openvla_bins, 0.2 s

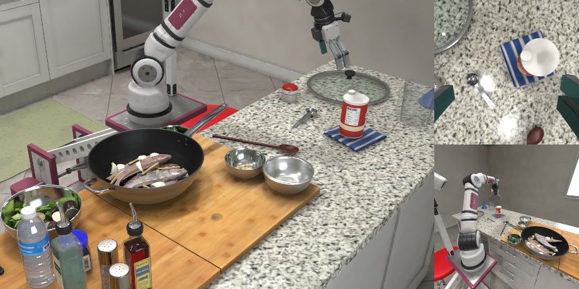R 386 -279 1865, 31 76 58, 32 49 -81, 120. Camera 955, 2 -86 -50

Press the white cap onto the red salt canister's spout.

done
